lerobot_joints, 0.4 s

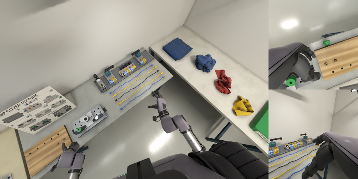R joints -40 17 136 163 34 -108, 342 -197 1090, 57 32 -75, 75 -57 33, 96, tips 15 -12 123, 26 105 124, 5 106 125, -16 106 122, -40 102 103. L joints -43 32 110 -5 -56 -114, 225 526 958, 65 62 -44, 41 21 89, 50, tips 15 -14 124, 23 -79 125, 5 -80 125, -11 -40 66, -27 -37 59. Torso joints 678. Base. Camera 213 -17 1765, 35 -11 -93, -30 -95 0
{"right_j1.pos": -40.2, "right_j2.pos": 16.8, "right_j3.pos": 136.4, "right_j4.pos": 162.6, "right_j5.pos": 33.6, "right_j6.pos": -108.3, "right_grip.pos": 100, "right_thumb_x.pos": 15.0, "right_thumb_y.pos": -12.1, "right_thumb_z.pos": 123.1, "right_index_x.pos": 25.9, "right_index_y.pos": 105.4, "right_index_z.pos": 124.4, "right_middle_x.pos": 5.0, "right_middle_y.pos": 106.3, "right_middle_z.pos": 125.3, "right_ring_x.pos": -16.1, "right_ring_y.pos": 106.2, "right_ring_z.pos": 121.7, "right_little_x.pos": -39.7, "right_little_y.pos": 102.0, "right_little_z.pos": 103.2, "left_j1.pos": -43.1, "left_j2.pos": 32.1, "left_j3.pos": 109.6, "left_j4.pos": -4.5, "left_j5.pos": -55.7, "left_j6.pos": -114.4, "left_grip.pos": 52, "left_thumb_x.pos": 14.6, "left_thumb_y.pos": -14.1, "left_thumb_z.pos": 124.0, "left_index_x.pos": 23.4, "left_index_y.pos": -79.4, "left_index_z.pos": 125.2, "left_middle_x.pos": 5.0, "left_middle_y.pos": -79.5, "left_middle_z.pos": 125.4, "left_ring_x.pos": -11.3, "left_ring_y.pos": -40.2, "left_ring_z.pos": 66.0, "left_little_x.pos": -27.0, "left_little_y.pos": -37.2, "left_little_z.pos": 59.1, "t1.pos": 677.9, "forward.pos": 0.0, "left.pos": 0.0, "turn_left.pos": 0.0}

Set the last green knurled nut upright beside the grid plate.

{"right_j1.pos": -40.1, "right_j2.pos": 16.9, "right_j3.pos": 136.5, "right_j4.pos": 162.6, "right_j5.pos": 33.6, "right_j6.pos": -108.2, "right_grip.pos": 100, "right_thumb_x.pos": 15.0, "right_thumb_y.pos": -12.0, "right_thumb_z.pos": 123.1, "right_index_x.pos": 25.9, "right_index_y.pos": 105.4, "right_index_z.pos": 124.4, "right_middle_x.pos": 5.0, "right_middle_y.pos": 106.3, "right_middle_z.pos": 125.3, "right_ring_x.pos": -16.1, "right_ring_y.pos": 106.2, "right_ring_z.pos": 121.8, "right_little_x.pos": -39.7, "right_little_y.pos": 102.0, "right_little_z.pos": 103.2, "left_j1.pos": -44.4, "left_j2.pos": 29.9, "left_j3.pos": 104.9, "left_j4.pos": -14.8, "left_j5.pos": -52.8, "left_j6.pos": -125.5, "left_grip.pos": 53, "left_thumb_x.pos": 14.6, "left_thumb_y.pos": -13.8, "left_thumb_z.pos": 124.0, "left_index_x.pos": 23.1, "left_index_y.pos": -79.6, "left_index_z.pos": 125.2, "left_middle_x.pos": 5.0, "left_middle_y.pos": -79.6, "left_middle_z.pos": 125.4, "left_ring_x.pos": -11.4, "left_ring_y.pos": -40.2, "left_ring_z.pos": 66.1, "left_little_x.pos": -27.4, "left_little_y.pos": -37.2, "left_little_z.pos": 58.6, "t1.pos": 677.9, "forward.pos": -0.1, "left.pos": -0.1, "turn_left.pos": 0.0}
